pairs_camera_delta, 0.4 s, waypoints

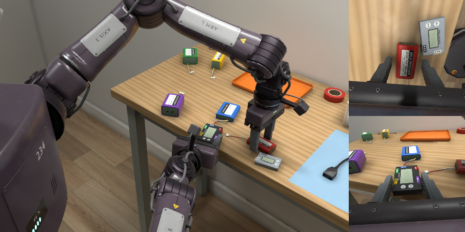R 92 56 1026, 41 -37 84, 91 23 -34, 53. L 230 66 995, 2 81 59, -70 43 -57, 56. Camera 668, -2 -81 -59

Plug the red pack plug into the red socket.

R: position x=+0 y=+0 z=+0 grip=-16 | L: position x=-38 y=-25 z=+13 rotation rx=-0.3 ry=-11.6 rz=-8.5 grip=-40
